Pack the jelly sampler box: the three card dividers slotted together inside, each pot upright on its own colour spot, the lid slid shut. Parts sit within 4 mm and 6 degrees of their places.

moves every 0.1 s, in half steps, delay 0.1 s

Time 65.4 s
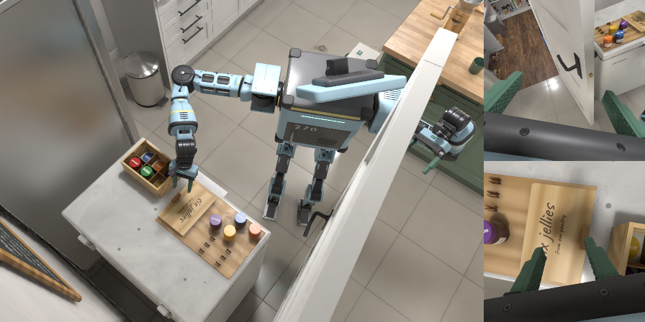C561 R452902432489592461403500525054e448840528 L663830430435550444460540582110e729872473

R587504434498478499500
R587504434500480500500
R588504433499480502500e502508419
R590504434497478500500
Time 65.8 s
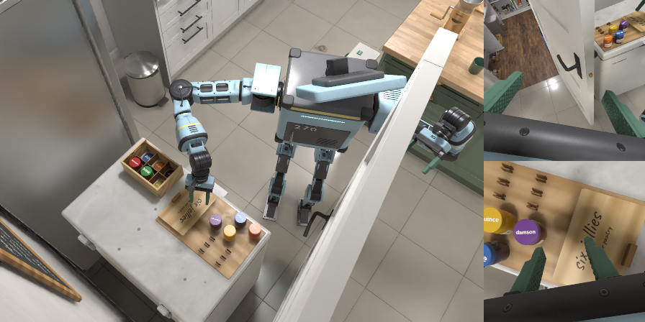C561 R471904418496591460400500510054e448843511 L663830430435550444460540582110e729872473

R587504434498478499500
R587508437500478500500
R583510439498480499500
R578518442498482499500
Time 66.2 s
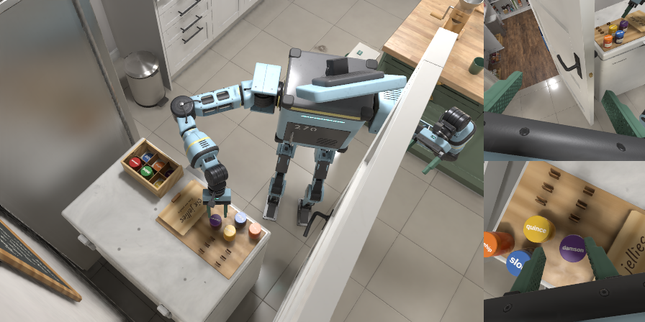C561 R490905403503591459400500493054e452846492 L663830430435550444460539582110e729872473

R559534456498486499500
R532552477500492500500e516516464
R512548492
R503524500
